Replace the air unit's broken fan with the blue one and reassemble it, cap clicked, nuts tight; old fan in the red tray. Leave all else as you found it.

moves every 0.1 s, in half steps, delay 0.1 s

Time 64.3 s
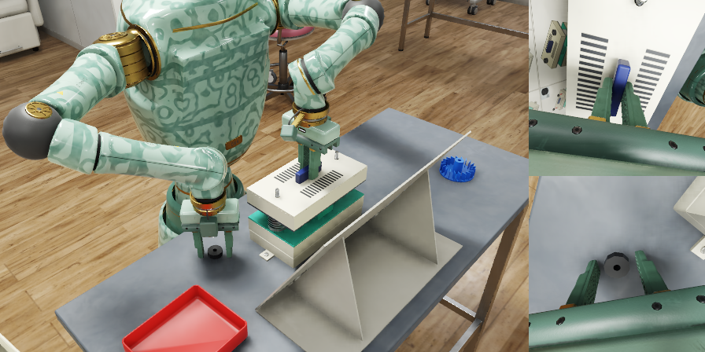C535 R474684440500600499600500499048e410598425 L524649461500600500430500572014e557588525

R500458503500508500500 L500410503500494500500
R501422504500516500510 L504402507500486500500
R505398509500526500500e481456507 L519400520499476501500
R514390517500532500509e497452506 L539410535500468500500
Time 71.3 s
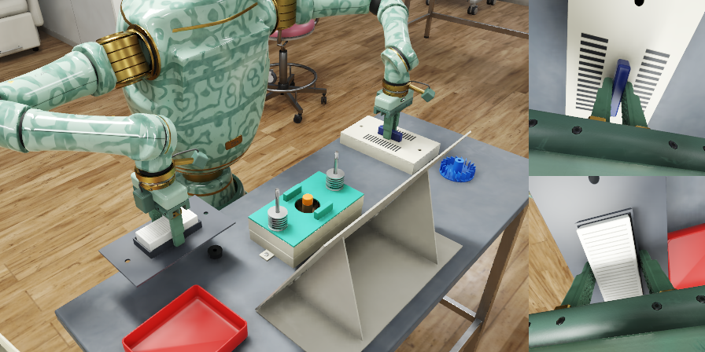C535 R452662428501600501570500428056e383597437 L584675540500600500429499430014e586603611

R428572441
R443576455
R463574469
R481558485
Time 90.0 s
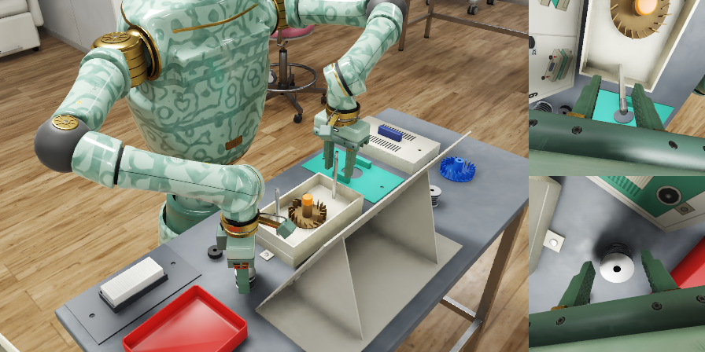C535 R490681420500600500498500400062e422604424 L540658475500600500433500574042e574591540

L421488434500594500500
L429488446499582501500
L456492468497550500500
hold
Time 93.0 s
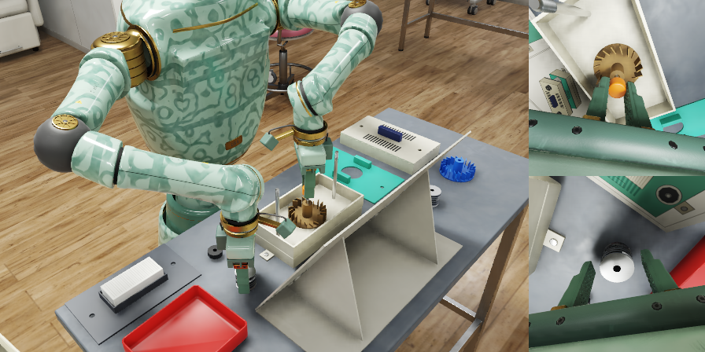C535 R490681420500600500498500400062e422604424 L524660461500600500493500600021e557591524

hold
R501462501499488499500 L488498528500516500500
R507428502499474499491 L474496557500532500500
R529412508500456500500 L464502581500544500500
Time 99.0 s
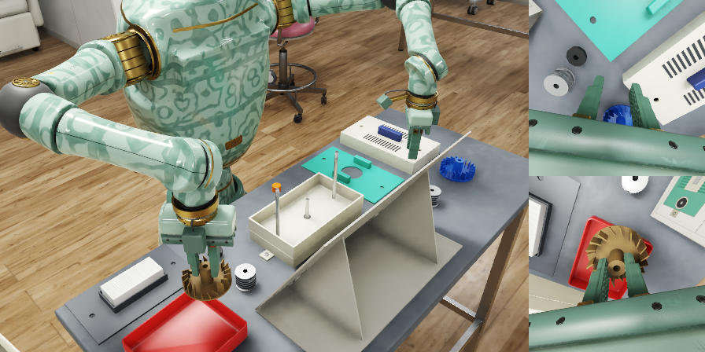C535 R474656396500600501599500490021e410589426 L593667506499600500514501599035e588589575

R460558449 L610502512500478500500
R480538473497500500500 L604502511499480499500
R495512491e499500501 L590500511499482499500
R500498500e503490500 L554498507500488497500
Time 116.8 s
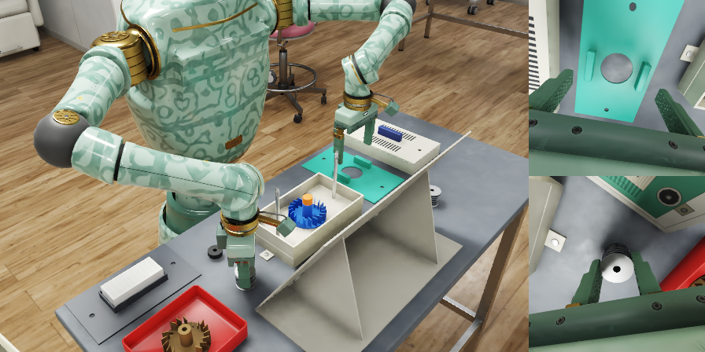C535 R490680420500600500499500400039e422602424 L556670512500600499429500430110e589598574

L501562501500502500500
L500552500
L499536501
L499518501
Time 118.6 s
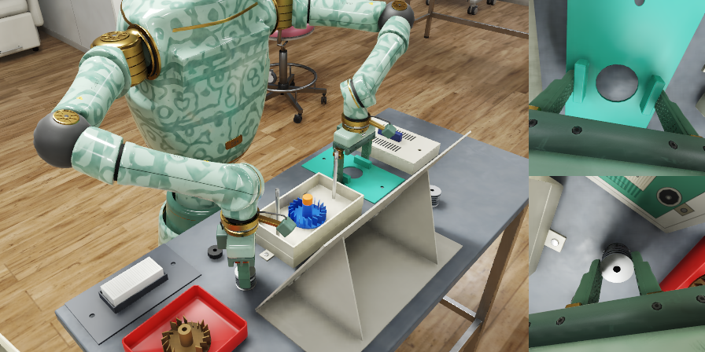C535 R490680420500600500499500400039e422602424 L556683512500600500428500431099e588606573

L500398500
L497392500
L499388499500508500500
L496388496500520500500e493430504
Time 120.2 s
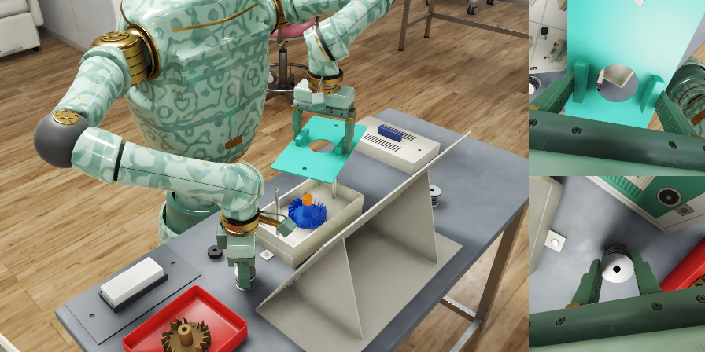C535 R490680420500600500499500400039e422602424 L530639472500600501414500551099e565577535

L472508455497534500500
L491502484497512500500
hold
L503498500500500500500
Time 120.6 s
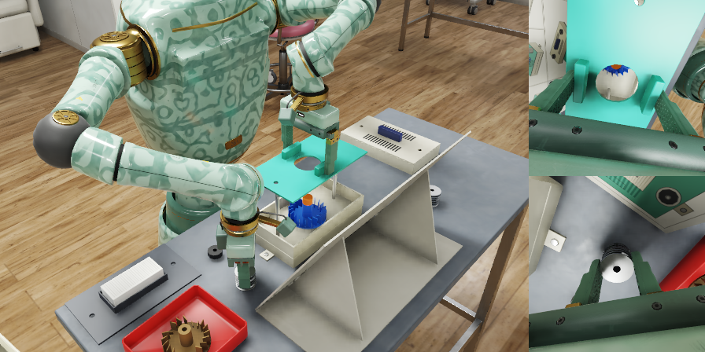C535 R490680420500600500499500400039e422602424 L524641461500600500430500572099e555579526

L501500501
hold
L501506501
L501512501
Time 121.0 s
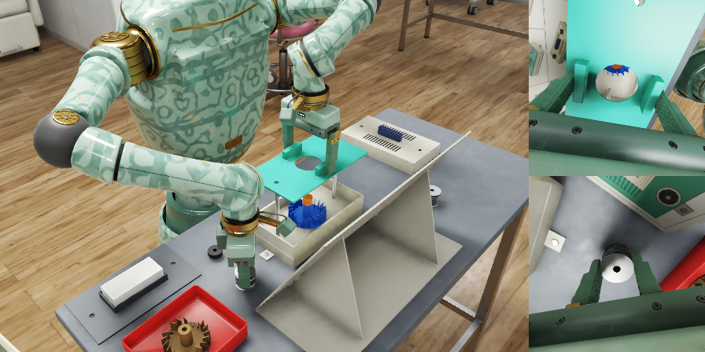C535 R490680420500600500499500400039e422602424 L524641461500600500430500572099e555579526

L500514500
L499512501
L499512501
L500510500
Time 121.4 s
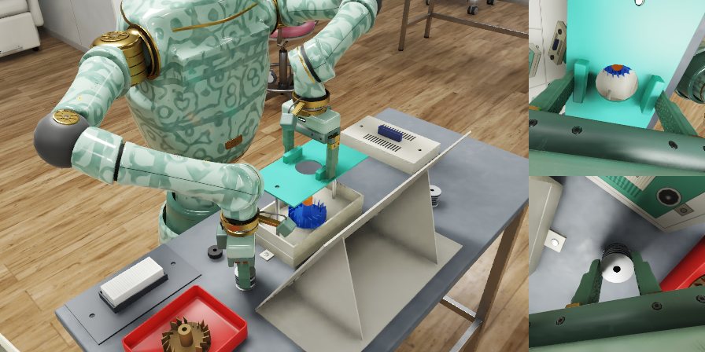C535 R490680420500600500499500400039e422602424 L524644461500600500430500572099e556581526

L500506500
hold
hold
hold
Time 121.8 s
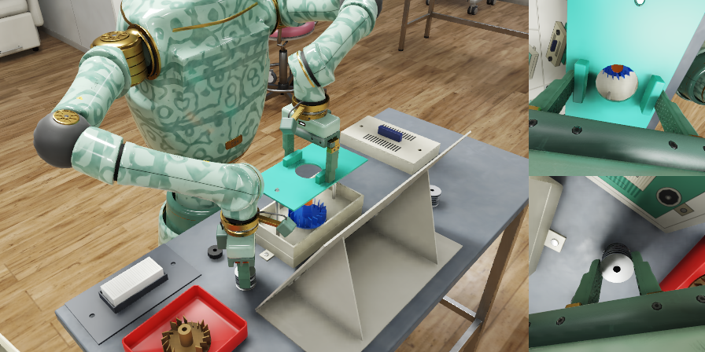C535 R490680420500600500499500400039e422602424 L524646461500600500430500572099e556582526

L500508503
L500518503
L499520501
L500514500
L500506500
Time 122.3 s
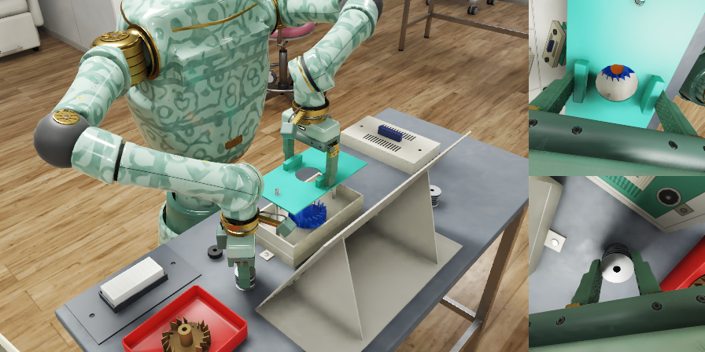C535 R490680420500600500499500400039e422602424 L524649462500600500430500572099e556583525

hold
hold
L499528501
L499558501
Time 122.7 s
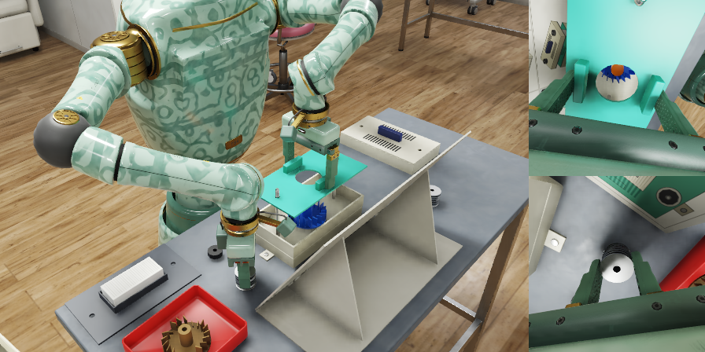C535 R490680420500600500499500400039e422602424 L524650461500600500430500572099e556584525

L500574500
L500570500
L499554501
L499534501
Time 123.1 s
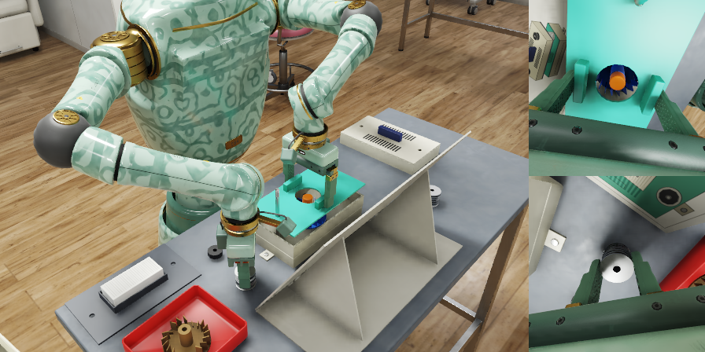C535 R490680420500600500499500400039e422602424 L524664461500600500430500572099e556592524

L501516501
L500508500500500500511
hold
hold
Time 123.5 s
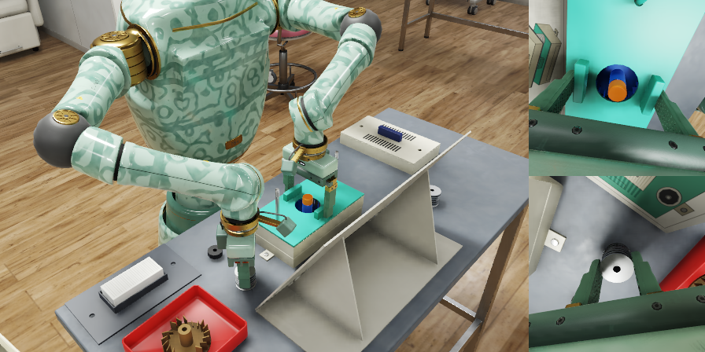C535 R490680420500600500499500400039e422602424 L524669462499600500430500572110e557595524

hold
hold
hold
R501464501500488500500 L506462503499488499500
R503426506500476500500 L515424505499476499484
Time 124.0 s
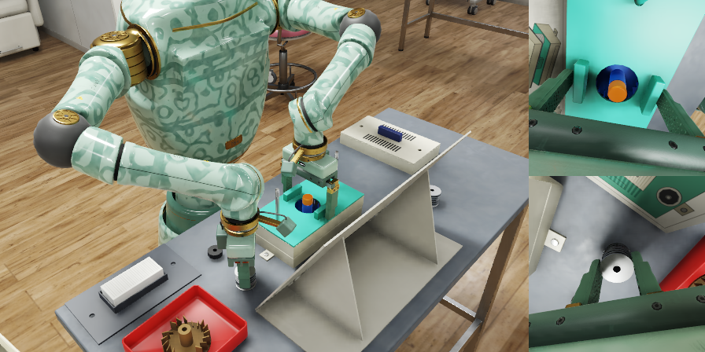C535 R490680420500600500499500400039e422602424 L524668462500600501430499571110e556595523

R508400514500466500500 L545414513500460500500
R513396523500462500500 L577432521500448500485
R522398532500460503500 L603458527500442500500
R527402540499460501500 L611476530500440500484
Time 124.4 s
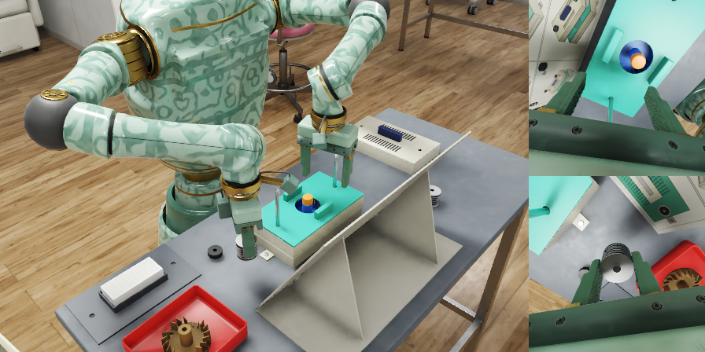C535 R493660423501600500524500403039e421593424 L536653464500600500411500546078e562586529

R532408552500458500500 L612490531500440500500
R538416558500458500500 L612498531500442500500
R543424563501460501500 L614504530500442500500
R545438568501462501500 L614506530500442500500
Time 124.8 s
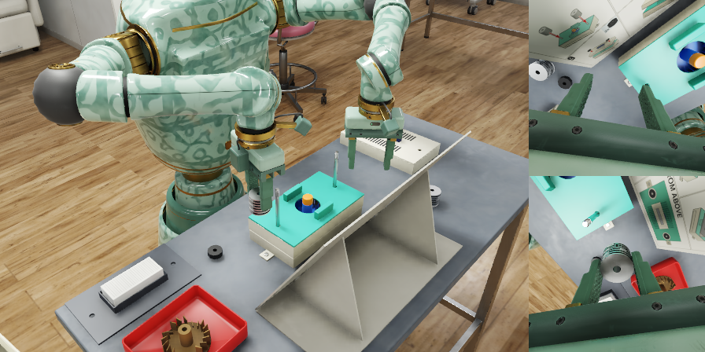C535 R500641433500600500552500414039e427583426 L559651471500600500400500505062e572585540

R537474556500466500500 L612512529500442500500
R524510537500474500500 L611518530500442500500
R512518519501484499500 L607532528501442499500
R504508507 L598544525501442499500
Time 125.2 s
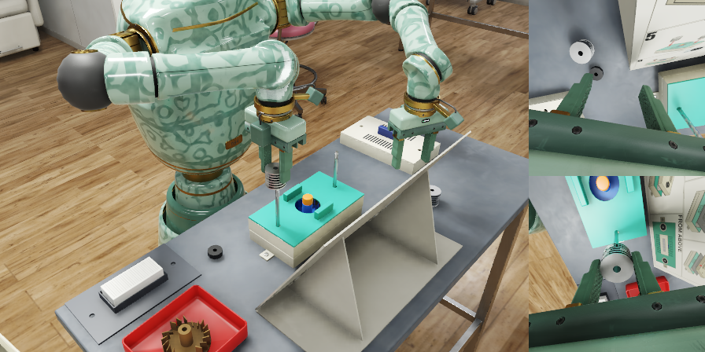C535 R507638444499600500569500428039e436578428 L583655477499600500407499463062e578588548

L574562520500446497500
L548570513499452499500
L522550506499472499500
hold
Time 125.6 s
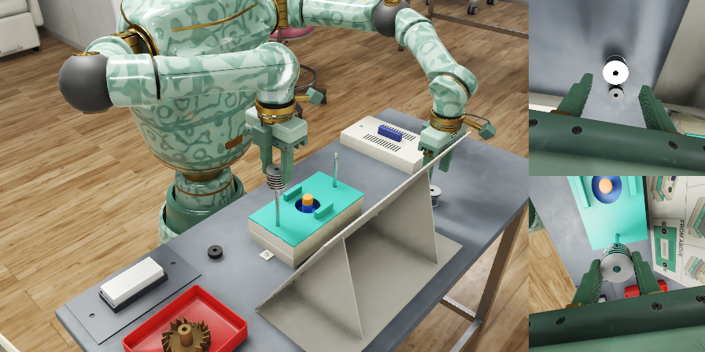C535 R507638444500600500570500429039e437579428 L597668480499600500427500431062e580597549

hold
L497498500500500500500
hold
hold
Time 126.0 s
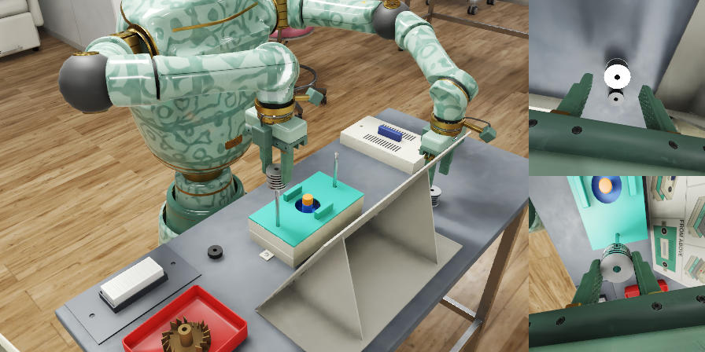C535 R507638444500600500570500429039e437579428 L597668480500600500428500430062e580598549

L497530503
L496560501
L497562503
L500540500
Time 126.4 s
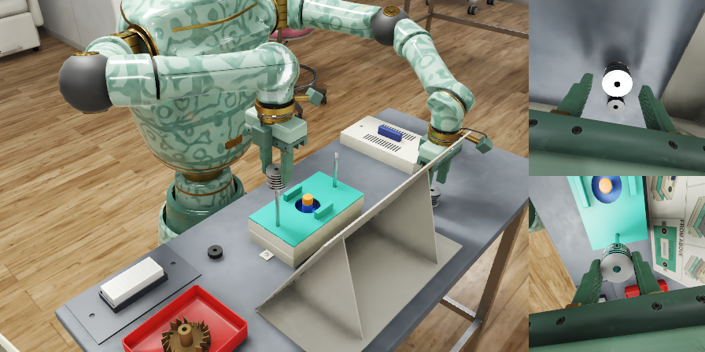C535 R507638444500600500570500429039e437579428 L597677480499600500428500430062e579602548

L500518500
hold
hold
L499498501500500500460
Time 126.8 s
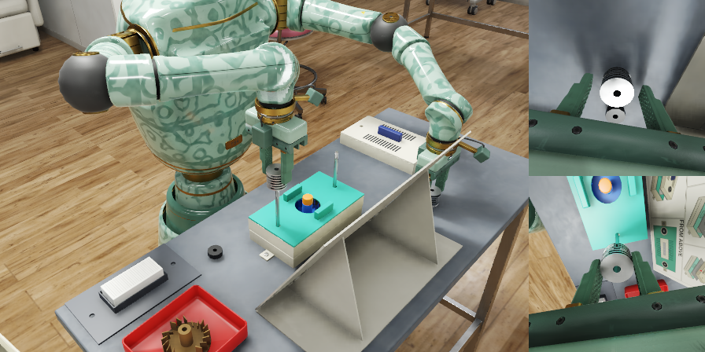C535 R507638444500600500570500429039e437579428 L597680480500600500428500430062e579606548

L499498501500500500460
L499498501499500499460
L500498500499500499490
L500498500500500500490
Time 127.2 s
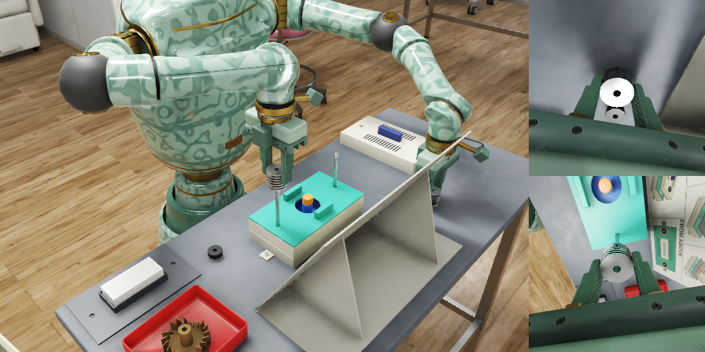C535 R507638444500600500570500429039e437579428 L597680481500600499428500430039e579605548

L499498501500500500490
L499498501
hold
hold
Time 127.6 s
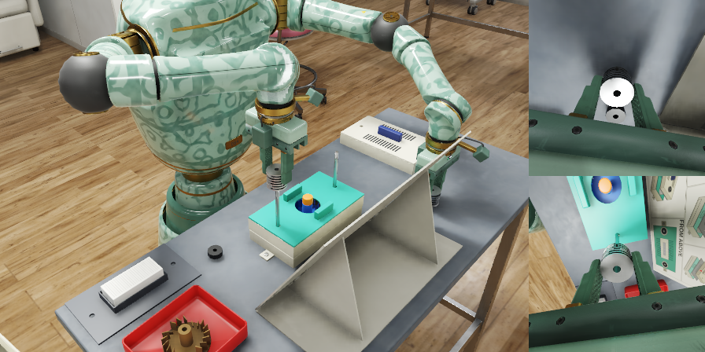C535 R507638444500600500570500429039e437579428 L597680480500600499428500430039e579605548

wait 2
L492460500
L480422499
L458402499
L438406498
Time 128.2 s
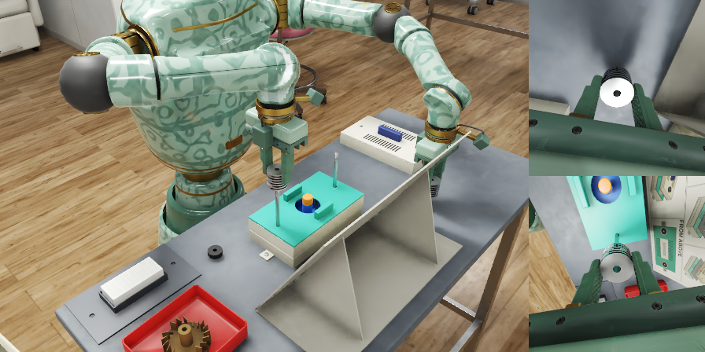C535 R507638444500600500570500429039e437579428 L594670480501600499428500430039e580601549

L422412496
L414420496
L408426496501500501500
L402430496
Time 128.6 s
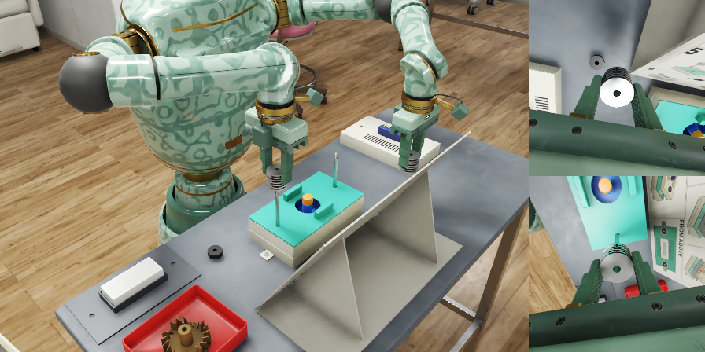C535 R507638444500600500570500429039e437579428 L578653479501600499428500430039e580589551

L398436494
L397440496
L394444496
L395454497
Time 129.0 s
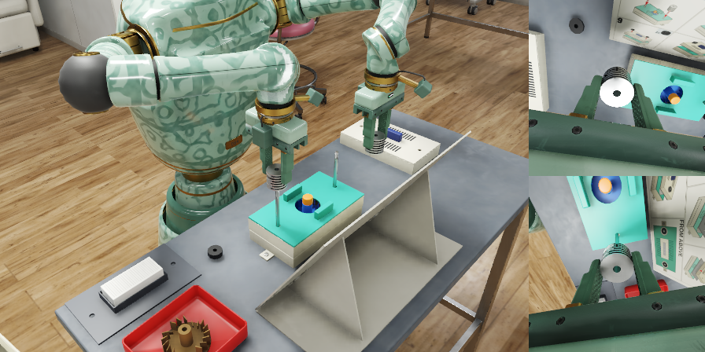C535 R507638444500600500570500429039e437579428 L558640478501600500428500430039e577581549

L408484496
L431512497
L463518499
hold
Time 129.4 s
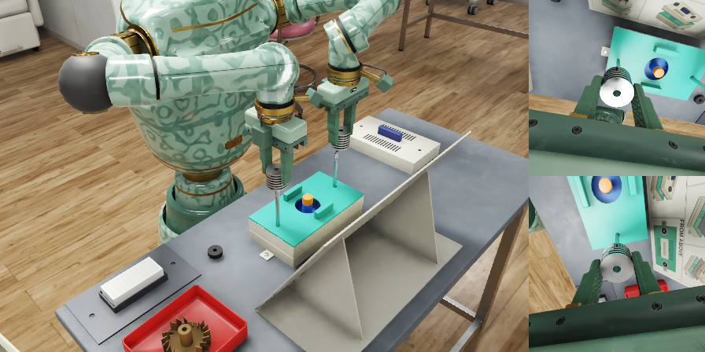C535 R507638444500600500570500429039e437579428 L541638477501600500428501430039e572578543

hold
L499498501
hold
R500506500 L500506500
R500512500 L501510501
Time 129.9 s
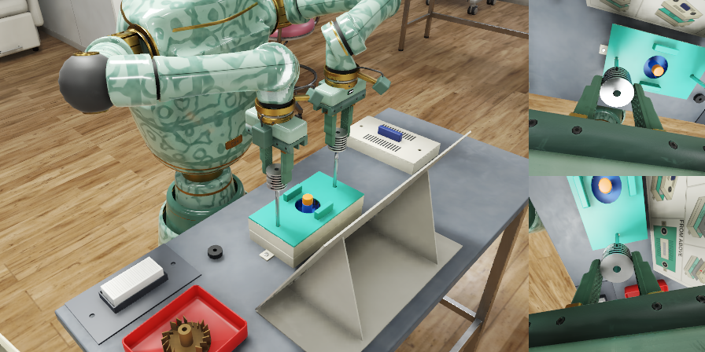C535 R507638444500600500570500429039e437579428 L540638477500600500428500430039e572578542

R499514501 L500514503
R499512501 L499514501
R499512501 L499512501
R500512500 L500510500
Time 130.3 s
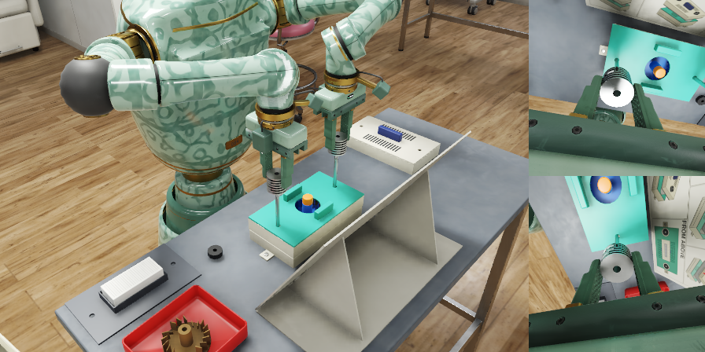C535 R507641444500600500570500429039e437580427 L540641478500600500428500430039e572580542

L500506500
hold
R499498501
hold
hold
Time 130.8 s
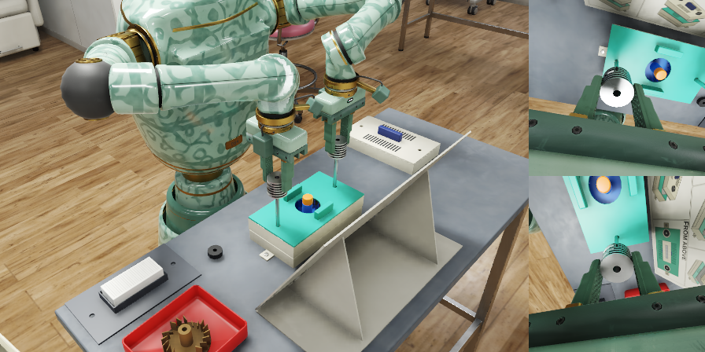C535 R507643444500600500570500429039e437581427 L540643477500600500428500430039e572581542

hold
R499508501 L500508503
R499518501 L500518503
R499520501 L499520501e506520500
R500516500 L500516500
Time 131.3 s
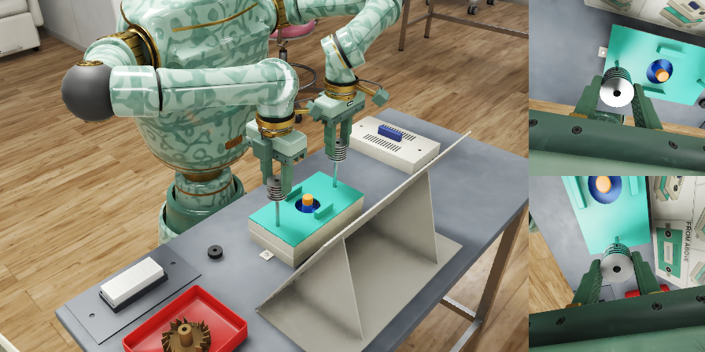C535 R507645444500600500570500429039e437582427 L540645478500600500428500430039e573582542

L500508500
hold
hold
hold
R503506500
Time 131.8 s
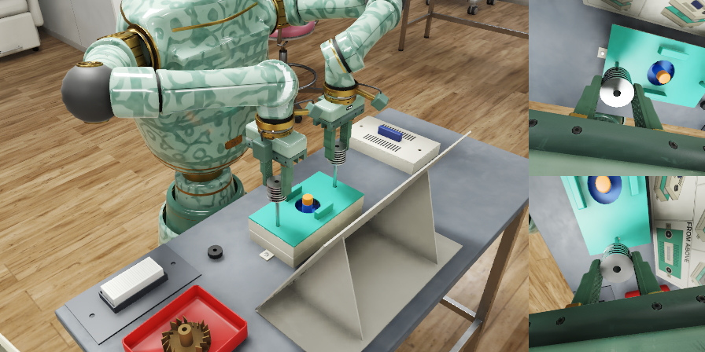C535 R507645444500600500570500429039e437583427 L540647478500600500428500430039e573584541

R503502500
R503500503
R500496506
R496496504
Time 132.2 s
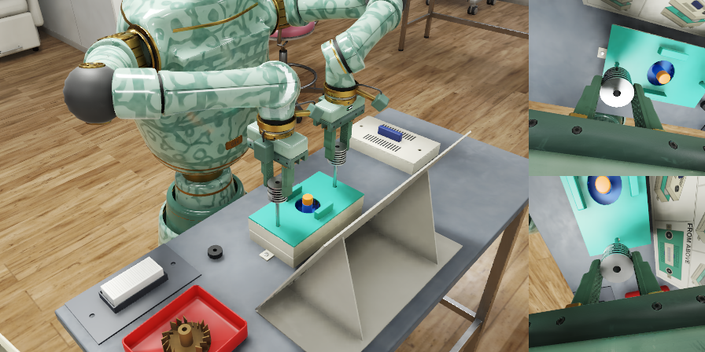C535 R507646444500600500570501429039e438583427 L540647477500600500428500430039e573585541

R494498500
R497498497
R499500496
R503500497
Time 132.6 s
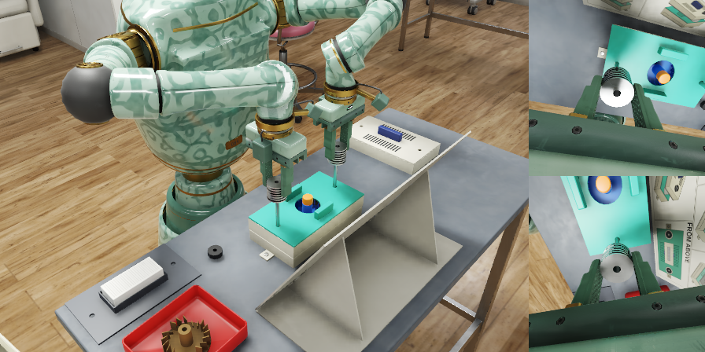C535 R507646444500600501570500429039e437583427 L540647478500600500428500430039e573584541

R504502499
R503502500
hold
hold
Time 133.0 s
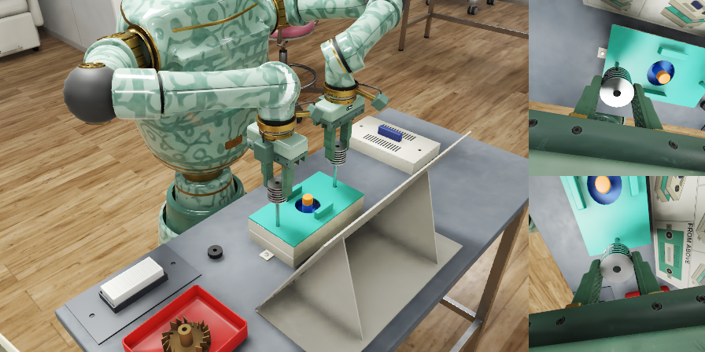C535 R507646444500600501570501429039e438583427 L540647477500600500428500430039e573584541

R500528500 L499528501
R499558501 L500556500
R500576500e506532495 L500572500
R500570500 L500568500
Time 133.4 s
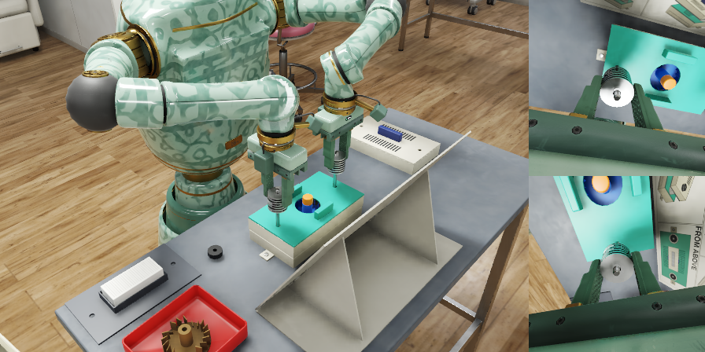C535 R507654444500600500570501429039e438586426 L540654477500600500428500430039e573588541

R500552500 L501552501
R500534500 L500532500
R500516500 L500514500
R500508500500500500523 L500508500500500500523
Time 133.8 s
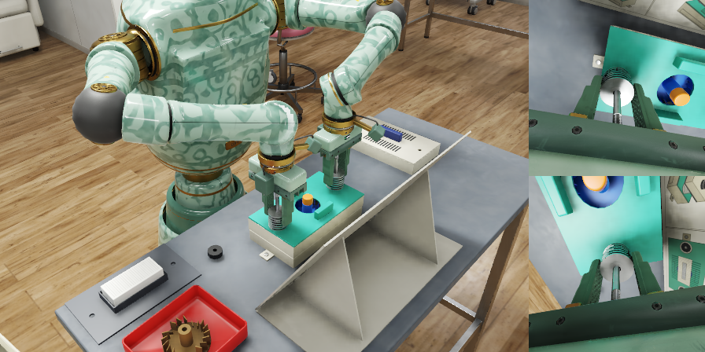C535 R507664444500600500570500429039e440591425 L540664478500600500428500430039e574595540

hold
hold
hold
hold
